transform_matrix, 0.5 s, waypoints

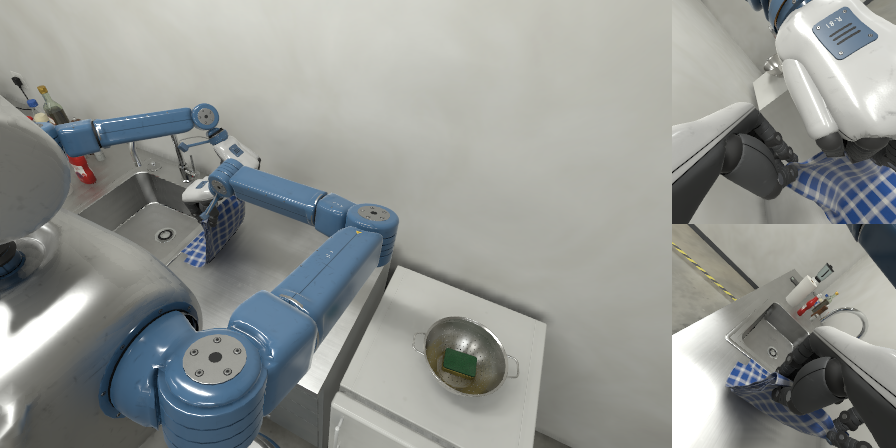R 585 291 262, 13 6 -99, -1 100 6, 0, tips 22 52 177, 34 71 178, 10 73 179, -14 61 79, -31 60 72. L 725 257 281, -1 3 -100, 0 100 3, 0, tips 24 -47 175, 34 -65 176, 5 -62 175, -14 -61 80, -31 -60 72. Camera -10 -437 1149, 63 29 -72, 45 -89 3
right matrix: -0.992 -0.009 0.126 0.585 -0.002 0.998 0.057 0.291 -0.126 0.057 -0.990 0.262; gripper: 0.000; thumb: 0.022 0.052 0.177; index: 0.034 0.071 0.178; middle: 0.010 0.073 0.179; ring: -0.014 0.061 0.079; little: -0.031 0.060 0.072
left matrix: -1.000 -0.002 -0.014 0.725 -0.003 0.999 0.033 0.257 0.013 0.033 -0.999 0.281; gripper: 0.000; thumb: 0.024 -0.047 0.175; index: 0.034 -0.065 0.176; middle: 0.005 -0.062 0.175; ring: -0.014 -0.061 0.080; little: -0.031 -0.060 0.072

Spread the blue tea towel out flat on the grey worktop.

right matrix: -0.992 -0.009 0.125 0.585 0.002 0.996 0.094 0.224 -0.125 0.094 -0.988 0.222; thumb: 0.025 0.089 0.162; index: 0.029 0.053 0.171; middle: 0.007 0.055 0.169; little: -0.030 0.059 0.073
left matrix: -1.000 -0.002 -0.009 0.725 -0.002 0.997 0.074 0.190 0.008 0.074 -0.997 0.241; thumb: 0.025 -0.075 0.165; index: 0.028 -0.054 0.171; middle: 0.007 -0.054 0.169; ring: -0.014 -0.062 0.079; little: -0.030 -0.058 0.074
